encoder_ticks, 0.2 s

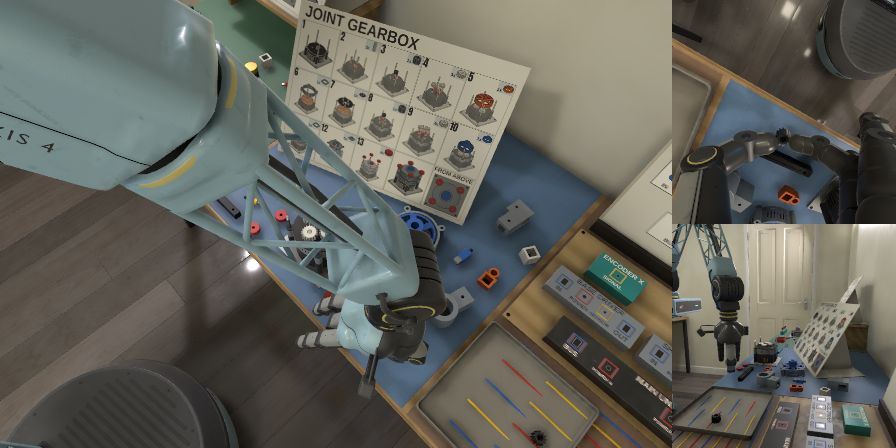R joints 44 46 -1 104 5 34 -155, 519 -443 35, -2 7 -100, -28 96 7, 13, tips 0 -20 158, 30 105 172, 0 16 161, -30 99 175. Torso joints 535. Camera 331 -525 746, 41 31 -86, 58 -82 -2
2551,2570,2038,3234,2102,2431,281,13,0,-20,158,30,105,172,0,16,161,-30,99,175,535

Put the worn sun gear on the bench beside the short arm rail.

2561,2585,2052,3236,2085,2411,294,0,0,-16,156,30,105,172,0,9,157,-30,99,175,534
